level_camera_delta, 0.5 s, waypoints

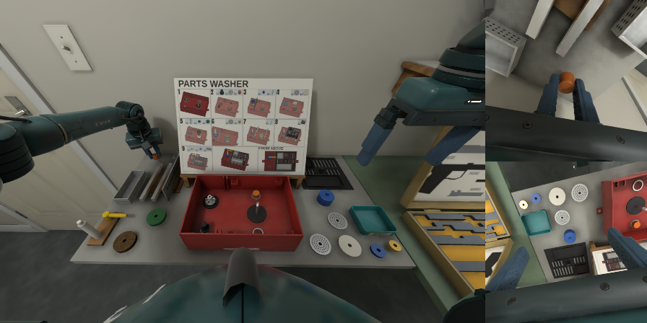R 269 181 212, 0 100 0, -100 0 0, 110. L -364 434 521, -5 98 18, -94 1 -33, 21. Base. Head 0 42. Camera 478, 0 67 74, 100 0 0

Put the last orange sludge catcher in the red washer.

R500500500 L530436407500508500479 B500500500
